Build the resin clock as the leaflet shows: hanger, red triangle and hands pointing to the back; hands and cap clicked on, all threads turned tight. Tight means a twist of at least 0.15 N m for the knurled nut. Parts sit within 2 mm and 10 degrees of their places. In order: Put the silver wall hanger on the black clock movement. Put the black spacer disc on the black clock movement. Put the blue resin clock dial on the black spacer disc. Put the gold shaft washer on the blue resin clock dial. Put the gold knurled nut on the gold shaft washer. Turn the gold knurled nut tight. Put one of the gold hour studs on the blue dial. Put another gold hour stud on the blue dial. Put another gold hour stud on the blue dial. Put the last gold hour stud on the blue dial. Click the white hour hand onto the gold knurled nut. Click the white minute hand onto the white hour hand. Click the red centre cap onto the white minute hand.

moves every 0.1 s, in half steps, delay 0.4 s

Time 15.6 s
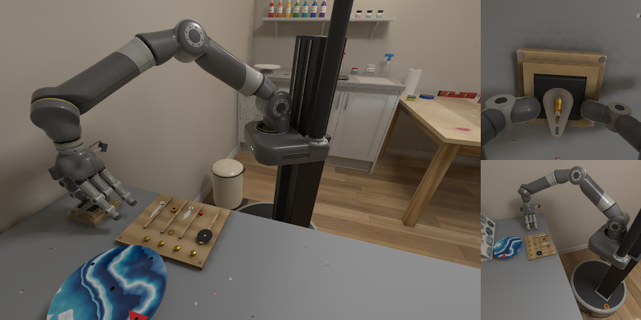C530 R392611376498600500595502470042t500466658i530621660m500531660r470621661e461508439

R567448480
R598460470r500505496
R619472464502500498500r500503497
R629484462
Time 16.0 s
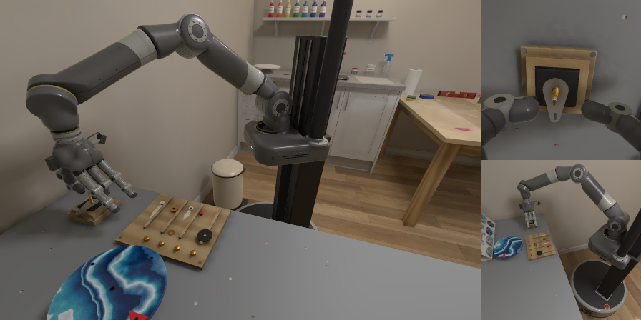C530 R396601375498600500595502470042t500466658i530625657m500531660r470619662e465502440

R629490460
R629496460500500498500
R629502462
R627510462
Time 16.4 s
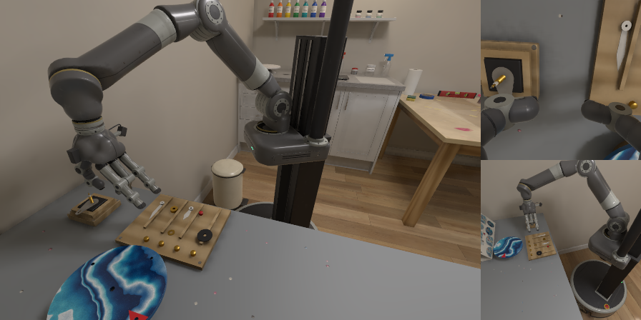C530 R421595367498600500595502470042t500466658i530625657m500531660r470624657e478490441

R625520463499500496500
R623534461
R616546465
R597552472
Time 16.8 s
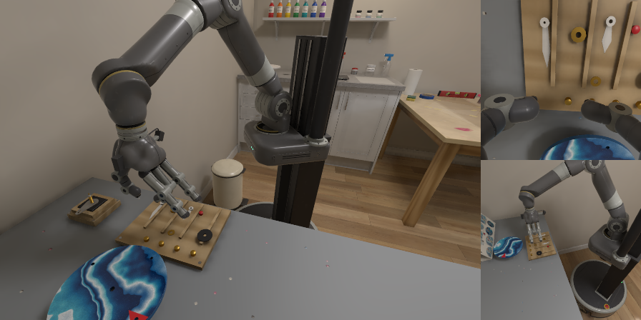C530 R449595359498600500595502469042t500466658i530625657m500531660r470625657e489483439

R572550481500500498500
R541540488
R515526495
R504512499
